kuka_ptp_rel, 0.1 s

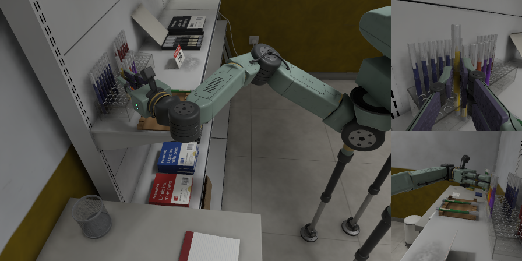R joints 38 117 -88 85 -155 107 86, 890 -130 340, 53 -85 0, -85 -53 -1, 10. Torso joints 590. Base. Camera 786 532 728, -8 -73 -68, -98 17 -7

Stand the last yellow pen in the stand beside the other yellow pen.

PTP_REL {A1 0.12, A2 -0.14, A3 -0.07, A4 0.27, A5 -0.07, A6 0.09, A7 0.20}
GRIP(7.2)
